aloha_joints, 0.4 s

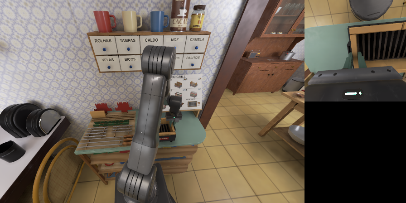R joints 33 39 99 0 42 -24, 395 -292 116, 0 0 -100, 15 99 0, 16. Torso joints 494. Base. Camera -84 -22 749, 77 -18 -61, -23 -97 0
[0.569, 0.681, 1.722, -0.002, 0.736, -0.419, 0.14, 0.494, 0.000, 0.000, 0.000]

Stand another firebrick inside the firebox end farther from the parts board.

[0.570, 0.681, 1.721, -0.003, 0.737, -0.418, 0.24, 0.494, 0.000, 0.000, 0.000]
